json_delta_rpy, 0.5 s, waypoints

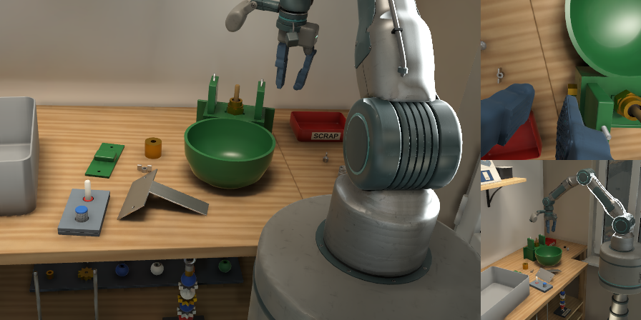R 612 182 205, 1 0 -100, 19 98 0, 27. Base. Camera -701 149 741, 86 8 -50, 14 -99 9

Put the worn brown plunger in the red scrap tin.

{"arm": {"position": {"x": 19.4, "y": 109.9, "z": 33.7}, "rotation": {"roll": 0.0, "pitch": 0.3, "yaw": 15.3}}}
